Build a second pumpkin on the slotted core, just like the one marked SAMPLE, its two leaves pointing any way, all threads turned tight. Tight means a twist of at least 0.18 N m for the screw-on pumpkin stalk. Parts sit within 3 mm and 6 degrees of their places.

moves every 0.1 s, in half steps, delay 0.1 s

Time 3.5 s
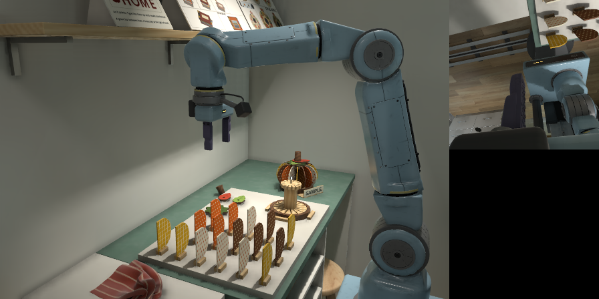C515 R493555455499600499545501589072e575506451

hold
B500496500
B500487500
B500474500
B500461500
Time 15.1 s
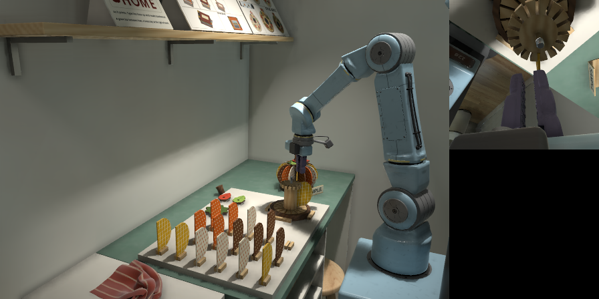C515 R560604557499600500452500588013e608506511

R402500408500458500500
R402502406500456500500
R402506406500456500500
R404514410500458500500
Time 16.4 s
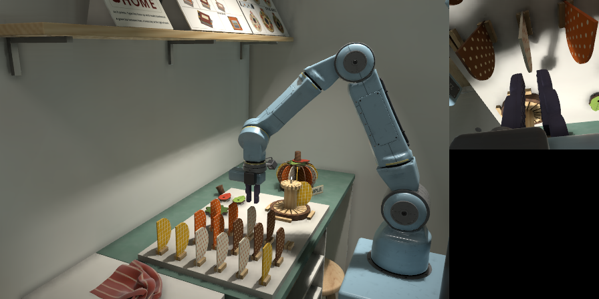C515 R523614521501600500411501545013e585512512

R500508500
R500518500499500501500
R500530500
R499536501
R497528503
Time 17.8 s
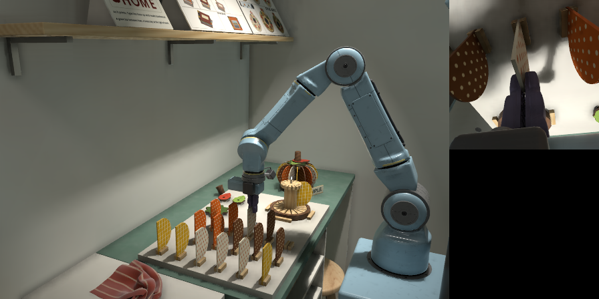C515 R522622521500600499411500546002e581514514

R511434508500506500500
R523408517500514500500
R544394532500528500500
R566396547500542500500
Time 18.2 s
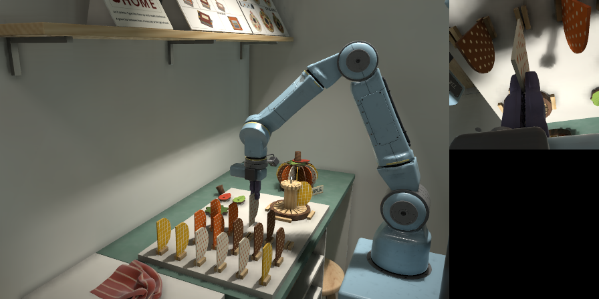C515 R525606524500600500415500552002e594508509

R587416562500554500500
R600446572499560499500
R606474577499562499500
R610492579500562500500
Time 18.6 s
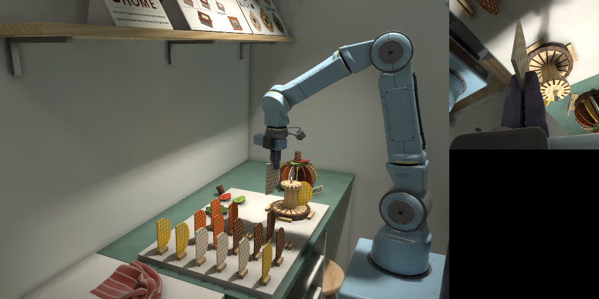C515 R544590538499600499442500582002e611504503

R612500580500564500500
R607502576500562500500
R593502568500556497500
R577502555500548497500
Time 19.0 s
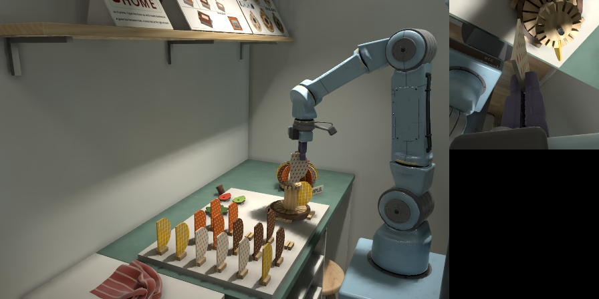C515 R567590554498600499485500599002e618504501

R553502540500534500500
R532504522500520500500
R514518511501510499500
R503536506
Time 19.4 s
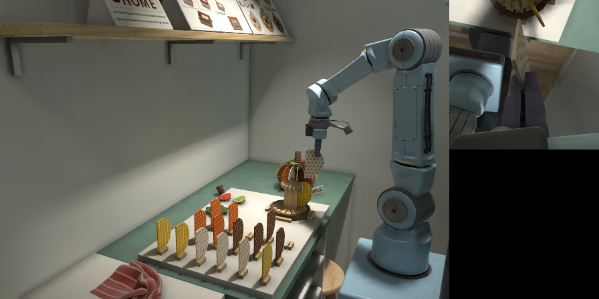C515 R577590562499600500507501600002e619504502

R497562500
R494580500
R492586500
R492582500
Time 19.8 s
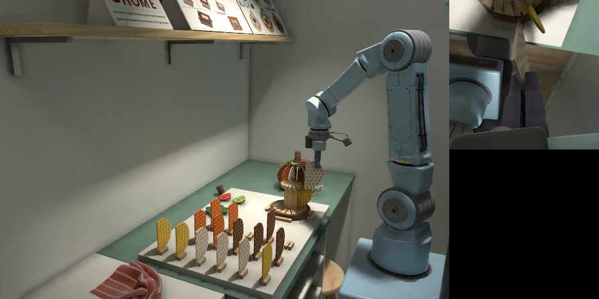C515 R577605562499600500508500600002e612505510

R494560500
R497536500
R500516500
hold
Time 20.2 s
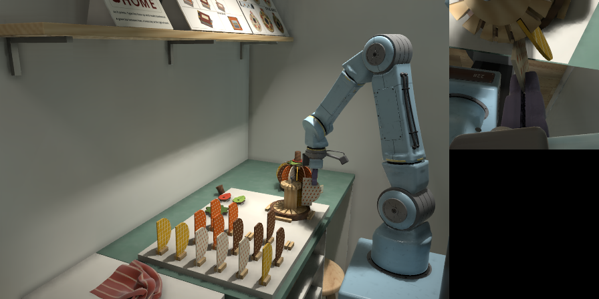C515 R576616563499600500508500600002e607507515

hold
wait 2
R499500499
R497500500
R494500500
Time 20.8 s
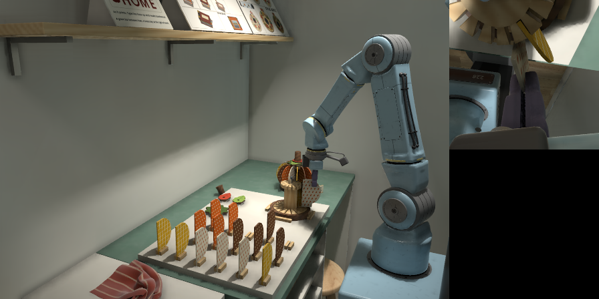C515 R575617562499600500508500600002e607507515

R492500500
R489500500
R489500500
R490500502
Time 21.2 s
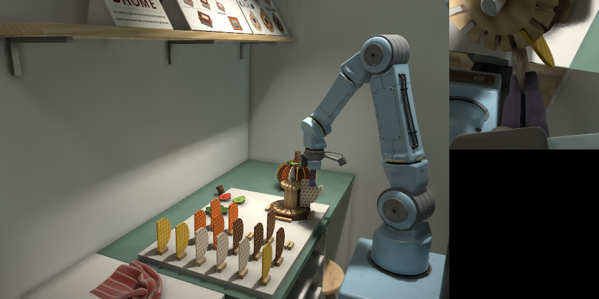C515 R573617562499600500508500600002e606507516

R490500502
R490502502
R493504502
R497508500
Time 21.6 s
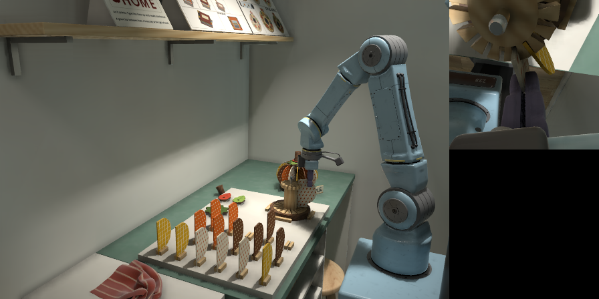C515 R571617563499600500508500600002e605507517

R500510500
R500510500
R500510500
R500510500
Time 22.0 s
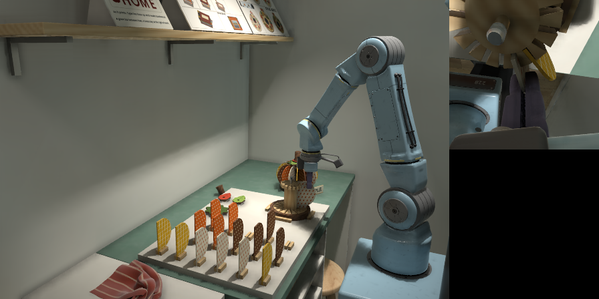C515 R571619563499600500508500600002e604508518

R500510500500500500510
R500506500500500500503
hold
hold
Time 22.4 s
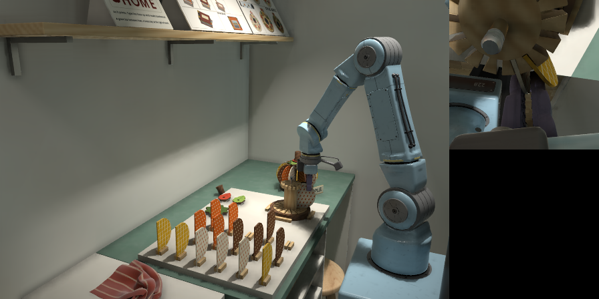C515 R571621563499600500508500600008e603508519

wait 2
R501498499
R501496496
R500484497
R499472499
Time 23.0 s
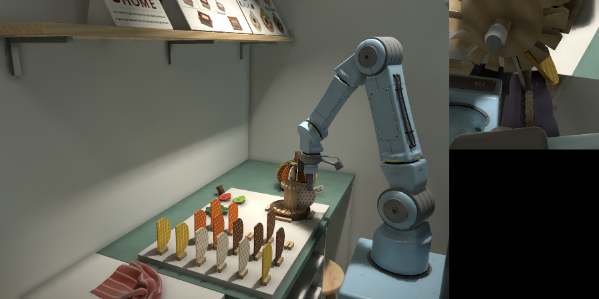C515 R571619562499600500508500600008e604508518

R500462500
R496462499499498501500
R484476490500490500500
R467492482500480500500
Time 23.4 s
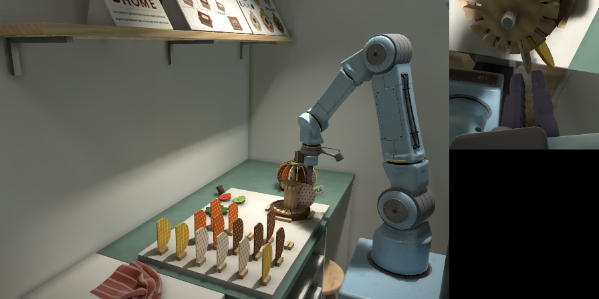C515 R570612561499600500505500600008e608506513

R441500471500468500500
R420500459500456500500
R400500445500448500500
R390500441500442500505
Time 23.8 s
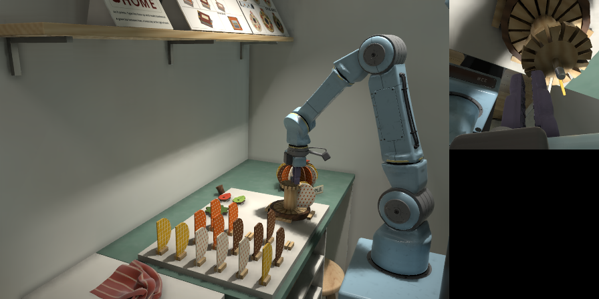C515 R554612552499600500474500597008e602507513

R383502440500440500500
R381500439500442500500
R381500439500440500500
R389502440500442500500
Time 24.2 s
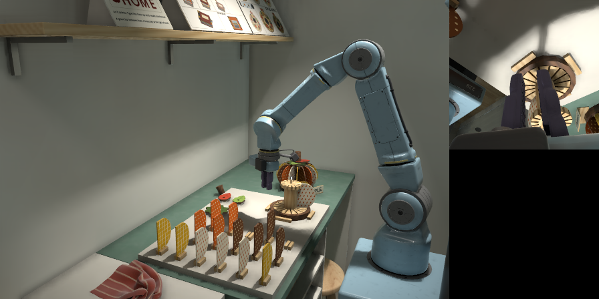C515 R528612539500600500434500575013e589511515

R399502447500446500500
R417504456500454500500
R443512470500468500500
R467518482500482500500
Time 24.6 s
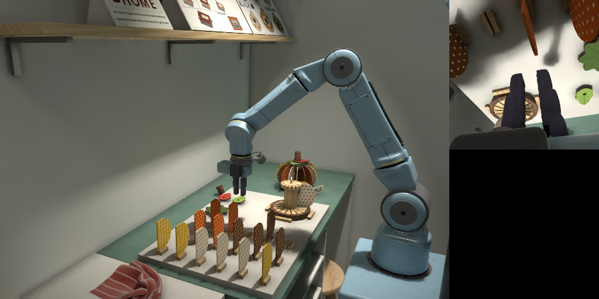C515 R511613529501600500413501549013e577517517

R486512492
R496504499499498501500
hold
hold
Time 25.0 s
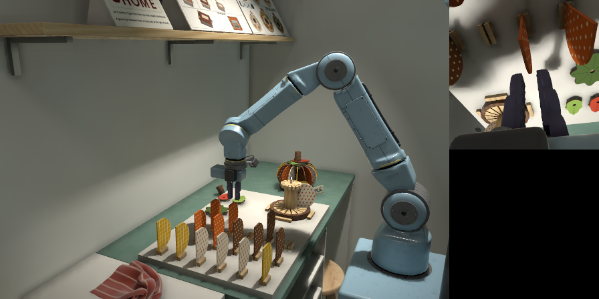C515 R509614527500600499411500546013e576518517

R501508501
R501516501
R499528501
R499536501
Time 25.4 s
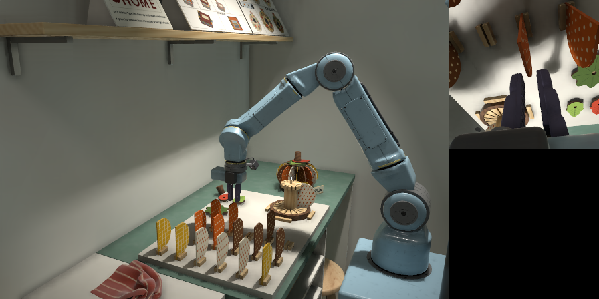C515 R509618528500600499411500546013e574519518

R499530501
R496516501501500501487
R496506501
hold
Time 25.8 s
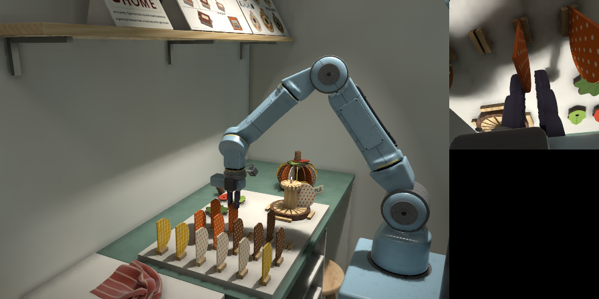C515 R508622528500600500411500546003e572521519

hold
hold
hold
R500498500
R503484500500502500500
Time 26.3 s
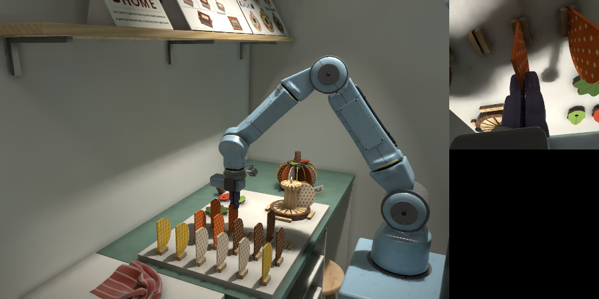C515 R508622528500600500411500546002e572521519

R509466503500506500500
R527436509500518500500
R548410519499534499500
R574394527500550500500
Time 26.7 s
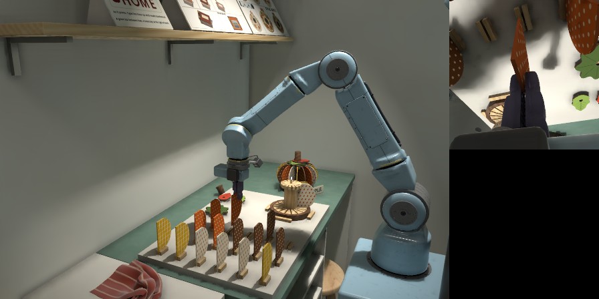C515 R514609530499600500418500558002e581515516

R594396535500564500500
R610418542499572499500
R617446543499574499500
R618474544499576499500
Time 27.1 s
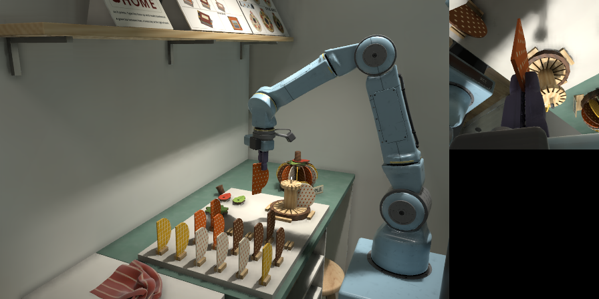C515 R536591539499600500457500590002e603506507

R621490544500576500500
R618500544499574499500
R615502542499574499500
R603502538500570500500
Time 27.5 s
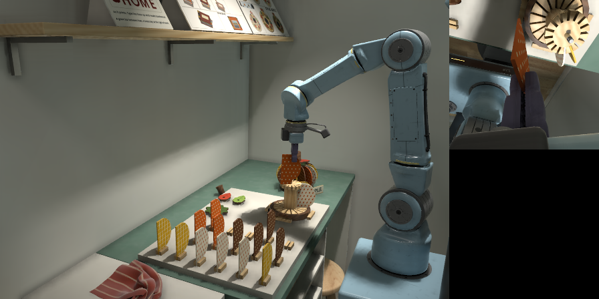C515 R561590549498600499512501599002e617504500

R585502532501560499500
R560502522500542497500
R537504513499526499500
R516516507500512500500
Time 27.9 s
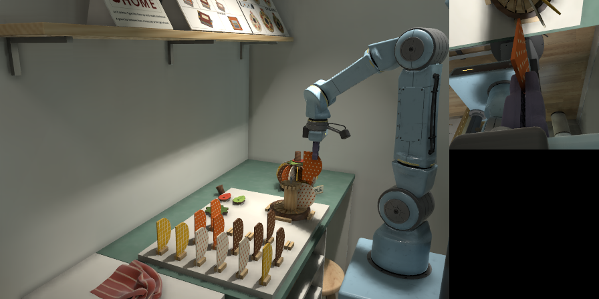C515 R575590554499600500544501590002e622503497

R503534503
R497562503
R496582501
R494588503
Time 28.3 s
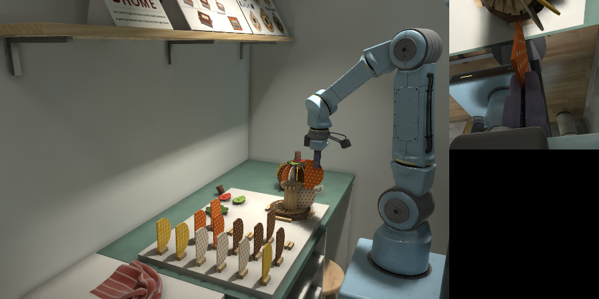C515 R575603555499600500545501589002e617504503

R494580503
R494560503
R496534501
R499516499
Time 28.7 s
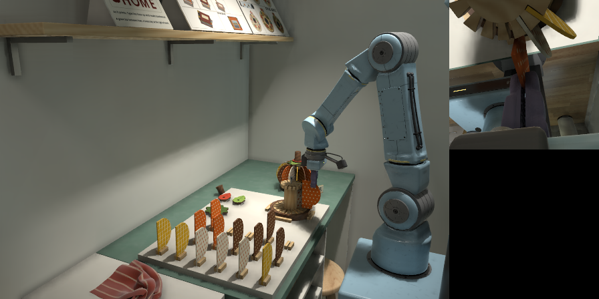C515 R574616555499600500546501589002e609506511

hold
R500500500
hold
hold
R500498500501500504500
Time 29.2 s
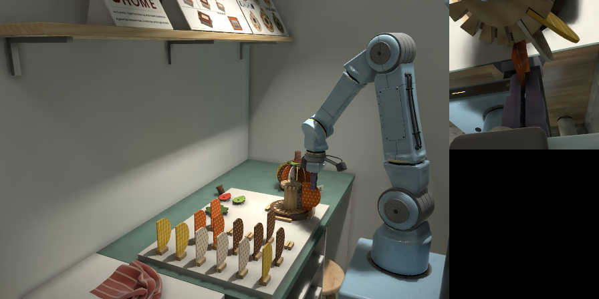C515 R574616555498600500546501589002e609506511

R500496500503500508500
R499496501
R494498503
R490500504
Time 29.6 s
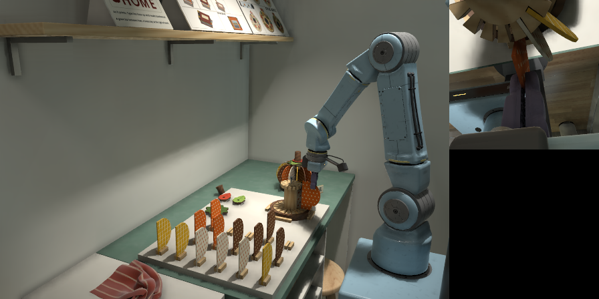C515 R573616556495600501546501589002e610505510

R492500503
R492500503
R489500506
R489502506
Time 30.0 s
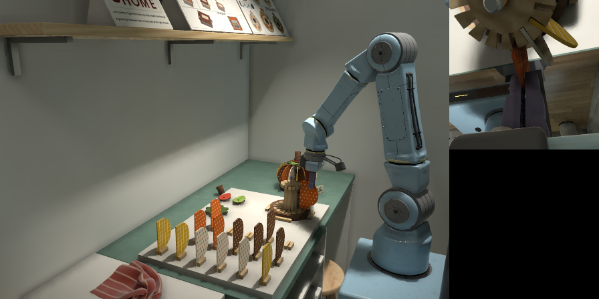C515 R571616556495600501546501589002e609506511

R493500504
R493500504
R494504503
R499508501
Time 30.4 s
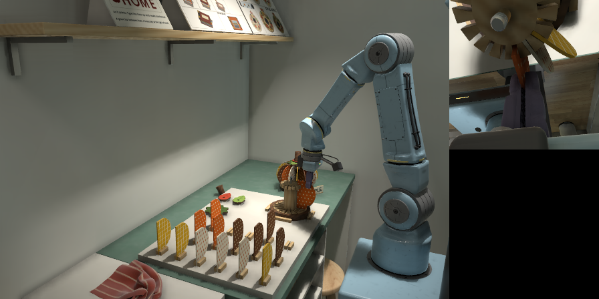C515 R570616557495600501545501589002e608506512

R500510500
R500510500
R501510499
R501510499
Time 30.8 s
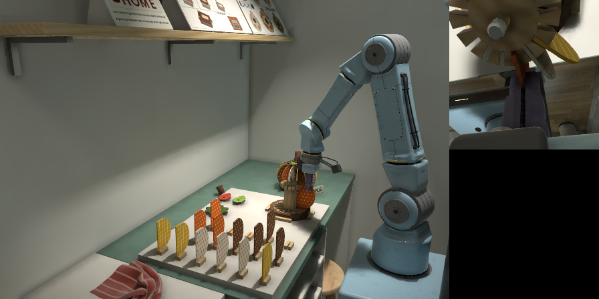C515 R570618557495600501545501589002e606506514

R500510500500500500510
R500506500500500500503
hold
hold
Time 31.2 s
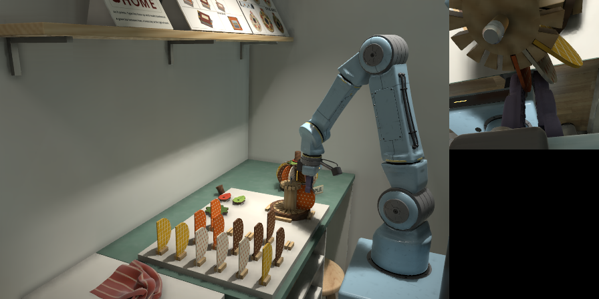C515 R570620557495600501546501589008e606507515

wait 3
R499498499
R500496497
R500484497
R499470499500498500500
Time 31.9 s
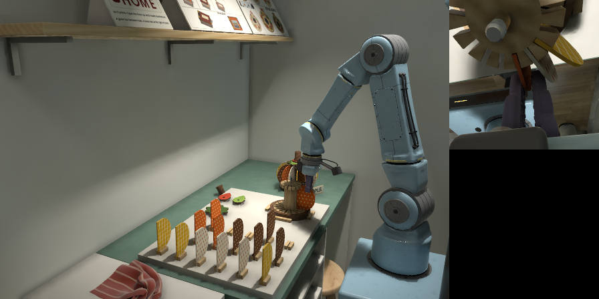C515 R570619557495600501545501589008e607506513

R494450494500492500500
R487442485500482500500
R471456464501462499500
R454478444501438499505
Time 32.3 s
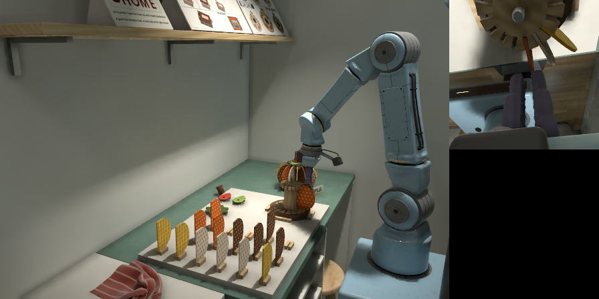C515 R568608554494600502536501593008e612504506

R435494421501414499500
R422500402501398499500
R416502394501394496500
R416504397501394496500
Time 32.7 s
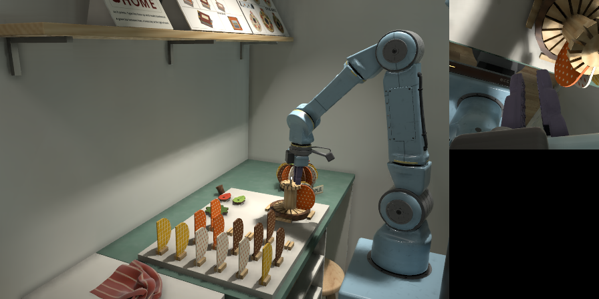C515 R553607535496600500470499595013e609505504

R425518408501404496500
R438534423500416497500
R458536448500440497500
R475530468500464500500
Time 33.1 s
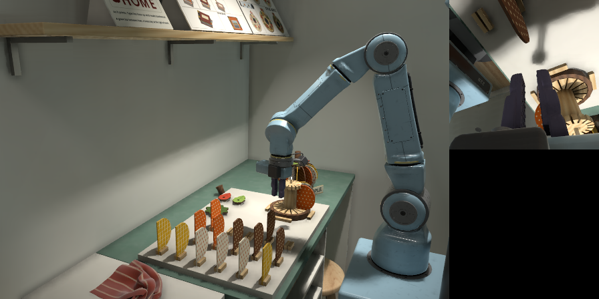C515 R539612516500600500417500555013e598507505

R487518485500484500500
R496506496500496500500
hold
hold
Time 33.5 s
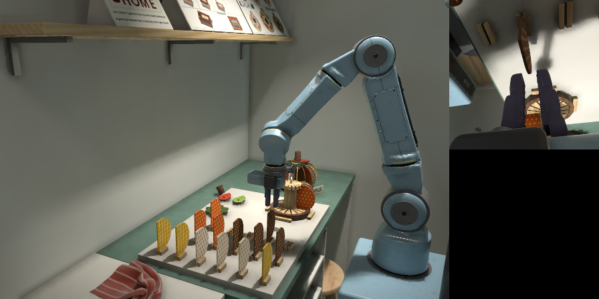C515 R536615513500600500411500545013e595508506

R501508501
R501518501
R500528500
R500534500
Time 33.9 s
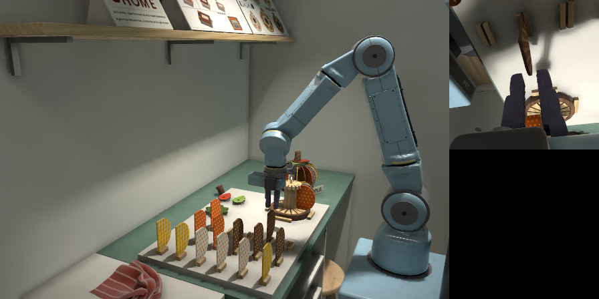C515 R536617514500600500411500546013e593509507

R499528501
R496516504500500500487
hold
R499502501
